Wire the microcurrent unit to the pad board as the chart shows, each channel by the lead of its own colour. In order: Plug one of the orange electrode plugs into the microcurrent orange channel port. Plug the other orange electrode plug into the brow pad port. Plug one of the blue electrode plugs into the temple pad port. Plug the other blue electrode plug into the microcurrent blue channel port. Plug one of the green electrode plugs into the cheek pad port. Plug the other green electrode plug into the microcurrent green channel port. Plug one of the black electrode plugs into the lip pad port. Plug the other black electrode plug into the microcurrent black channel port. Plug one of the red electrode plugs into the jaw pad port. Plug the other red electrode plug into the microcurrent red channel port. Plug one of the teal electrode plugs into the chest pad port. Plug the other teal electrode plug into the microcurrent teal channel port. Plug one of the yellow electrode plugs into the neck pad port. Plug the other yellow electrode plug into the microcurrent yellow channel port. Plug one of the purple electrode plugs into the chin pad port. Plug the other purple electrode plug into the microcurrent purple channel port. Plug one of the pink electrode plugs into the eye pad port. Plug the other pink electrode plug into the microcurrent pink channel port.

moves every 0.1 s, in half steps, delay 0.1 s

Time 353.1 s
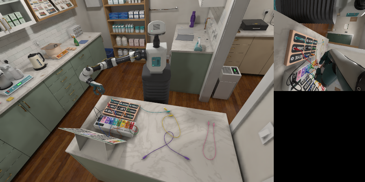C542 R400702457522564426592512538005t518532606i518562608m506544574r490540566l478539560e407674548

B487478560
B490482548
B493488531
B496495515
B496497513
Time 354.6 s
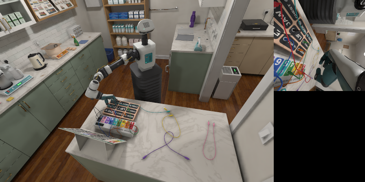C542 R439701424554564445563513577005t518532606i518562608m506544574r490540566l478539560e402674508

B494499514
B488497529
B481494547
B475491559
B472490566
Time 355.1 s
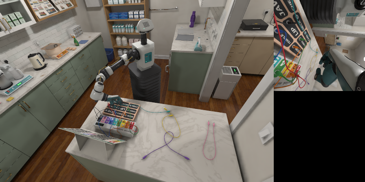C542 R454701422560564453553513584005t518532606i518562608m506544574r490540566l478539560e405674501

B471489569
B473490566
B477491557
B483494543
B489497526
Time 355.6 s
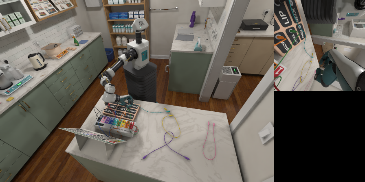C542 R477701423569564466534513593005t518532606i518562608m506544574r490540566l478539560e414674490

hold
hold
hold
hold
hold
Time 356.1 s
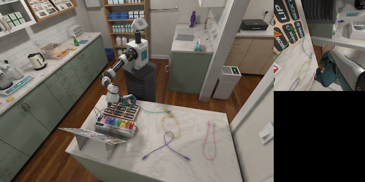C542 R479702423569564468532513594005t518532606i518562608m506544574r490540566l478539560e415674489

hold
hold
hold
R507510501503506505500
R512526498508512510500
